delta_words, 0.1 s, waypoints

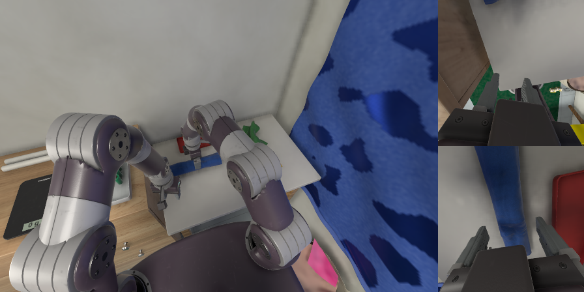R -117 756 509, -2 100 8, -32 -8 94, 87. L -189 700 295, 0 100 2, 100 0 -6, 42. Base. Head -20 52. Camera 829, 0 79 61, 100 0 0

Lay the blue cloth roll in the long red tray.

R left 15 down 3 near 8 tipaway 1 L right 15 up 3 near 44 ccw 13 B500500500 E502500
